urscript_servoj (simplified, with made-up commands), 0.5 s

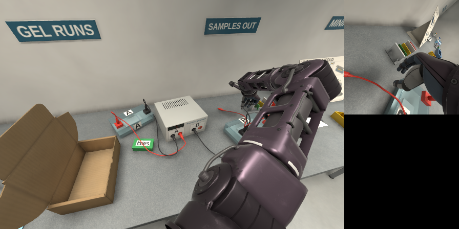R joints 25 113 -71 68 88 -51 85, 146 -755 88, 0 0 -100, -37 -93 0, 26, tips 12 20 105, 20 57 106, 6 59 105, -8 33 55, -18 33 49. Torso joints 622. Base. Head -50 40. Camera 104 -69 502, 49 -58 -65, -77 -64 0
servoj([0.4382, 1.9712, -1.2348, 1.1798, 1.5285, -0.8858, 1.4844])
rq_move(173)
set_thumb([0.012, 0.020, 0.105])
set_index([0.020, 0.057, 0.106])
set_middle([0.006, 0.059, 0.105])
set_ring([-0.008, 0.033, 0.055])
set_little([-0.018, 0.033, 0.049])
set_torso([0.622])
set_base([0.000, 0.000, 0.0000])
set_head([-0.8757, 0.7046])

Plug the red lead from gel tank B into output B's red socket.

servoj([0.4094, 1.8053, -0.9042, 1.0637, 1.3933, -0.9101, 1.1552])
rq_move(158)
set_thumb([0.012, 0.018, 0.104])
set_index([0.019, 0.061, 0.106])
set_middle([0.006, 0.061, 0.105])
set_ring([-0.008, 0.034, 0.056])
set_base([0.000, 0.000, 0.0008])
